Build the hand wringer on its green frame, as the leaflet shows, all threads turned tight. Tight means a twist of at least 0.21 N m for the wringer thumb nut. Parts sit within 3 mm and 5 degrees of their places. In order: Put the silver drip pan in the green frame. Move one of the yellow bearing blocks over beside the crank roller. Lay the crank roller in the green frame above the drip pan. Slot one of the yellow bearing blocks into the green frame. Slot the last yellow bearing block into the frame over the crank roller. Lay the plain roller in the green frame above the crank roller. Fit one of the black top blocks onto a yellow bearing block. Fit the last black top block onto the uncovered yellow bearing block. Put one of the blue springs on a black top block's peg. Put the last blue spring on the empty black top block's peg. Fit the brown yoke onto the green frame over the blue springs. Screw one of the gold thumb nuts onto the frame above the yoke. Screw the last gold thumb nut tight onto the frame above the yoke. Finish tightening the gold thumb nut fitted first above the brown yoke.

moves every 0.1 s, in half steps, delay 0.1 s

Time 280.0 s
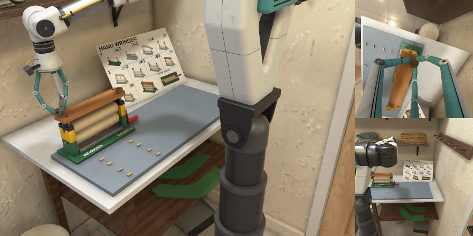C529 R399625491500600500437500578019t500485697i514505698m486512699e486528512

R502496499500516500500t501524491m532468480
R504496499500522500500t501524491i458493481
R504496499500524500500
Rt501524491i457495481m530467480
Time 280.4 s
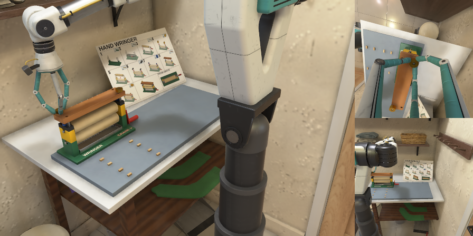C529 R399625491500600500443500582019t500485697i514504698m486512699e486528512

hold
Rt501523491i456497480m529465480
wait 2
Rt500512496i478495492m517484492
Rt500500501i500499500m501500500
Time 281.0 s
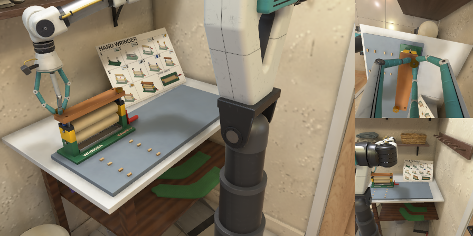C529 R399625491500600500448500585019t500486697i514504698m486512699e486528512

Rt500499500i501501500m499500500
Rt500499500i500502500m498500500
Rt500498499i500502499m497500500
Rt500498500i500502500
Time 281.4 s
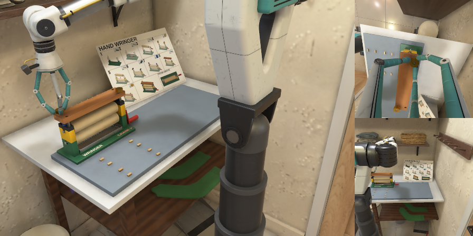C529 R399625491500600500449500586024t500483698i518504699m485513699e486528512

Rt500493501i505507500m495501500
Rt500493502i506509501m495500501
Ri504507500m495500500
Rt500498501i501502500
